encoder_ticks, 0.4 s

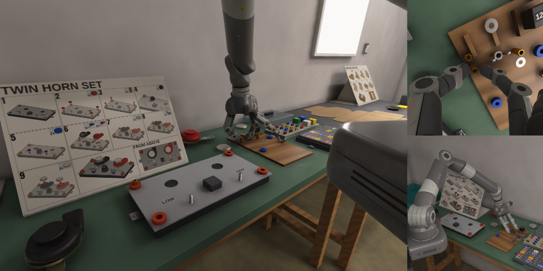R joints -57 56 -51 102 39 45 62, 625 150 37, 18 -14 -97, 0 -99 14, 16, tips 0 -21 176, 30 124 157, 0 18 178, -30 125 157. Torso joints 760. Camera -110 383 327, 93 -10 -36, -11 -99 0
1394,2690,1471,3211,2486,2559,2752,16,0,-21,176,30,124,157,0,18,178,-30,125,157,760

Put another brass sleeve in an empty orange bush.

1395,2691,1472,3211,2487,2558,2752,0,0,-16,176,30,124,158,0,11,178,-30,125,156,760
